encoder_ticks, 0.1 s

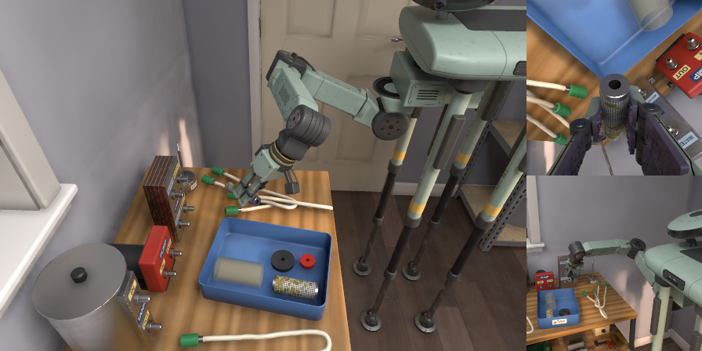R joints 2 115 -79 101 -96 103 -35, 635 372 168, 54 -3 -84, 63 68 38, 22. Torso joints 612. Base. Camera 548 996 774, 6 -75 -66, -100 -7 -1
2069,3353,1150,3198,959,3220,1654,22,612,0,0,2048

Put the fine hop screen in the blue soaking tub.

2000,3328,1099,3142,971,3202,1436,12,612,0,0,2048
